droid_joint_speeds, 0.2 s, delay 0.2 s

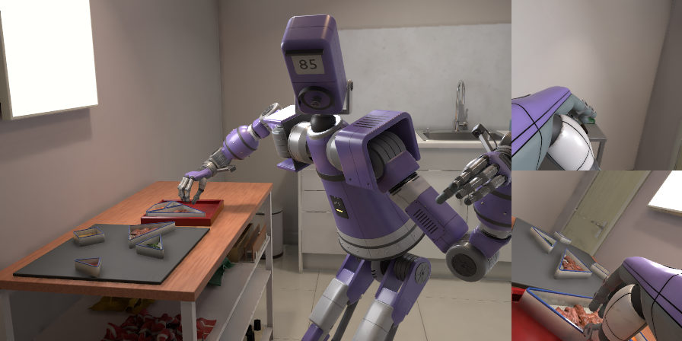R joints 101 121 -114 78 9 58 65, 229 -615 75, 42 14 -90, 87 22 44, 16, tips 15 31 124, 21 62 125, 4 62 125, -13 62 121. L joints 9 36 103 125 91 -89 33, 235 517 323, 78 -32 -54, -57 -71 -41, 96, tips 15 12 123, 21 -106 124, 4 -106 125, -13 -107 122. Torso joints 390. Base. Camera 991 1087 550, -52 -83 -20, -85 53 -3

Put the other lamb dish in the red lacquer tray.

[-0.32, 0.19, 0.32, 0.73, 0.13, -1.08, 0.41, 0.84, 0.000, 0.000, 0.000, 0.000, 0.000, 0.000, 0.000, 0.000, 0.000, 0.000, 0.000, 0.000, 0.00, 0.00, -0.01, 0.00, -0.01, 0.00, 0.00, 0.00, 0.000, 0.000, 0.000, 0.000, 0.000, 0.000, 0.000, 0.000, 0.000, 0.000, 0.000, 0.000, 0.001, 0.000, 0.000, 0.00]
